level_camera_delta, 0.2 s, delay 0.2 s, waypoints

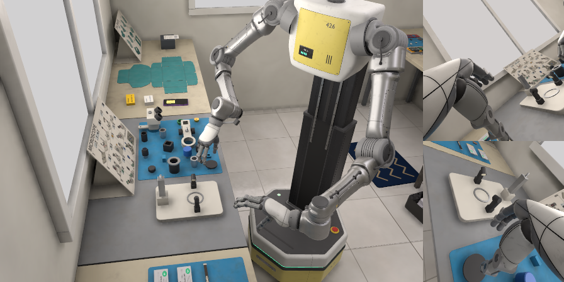R -2 1050 1318, 0 100 1, -62 0 -79, 74, tips 11 6 134, 25 96 135, 7 96 135, -11 43 72. L 139 963 892, -69 67 27, 62 74 -25, 104, tips 9 10 133, 25 -112 135, 6 -113 135, -11 -113 131. Base. Camera 1891, 0 59 81, 100 -1 0

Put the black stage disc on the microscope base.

R505526528499490500499t500500500i500500500m500500500r500500500 L500500499500500500500t500500500m500500500 B500500501
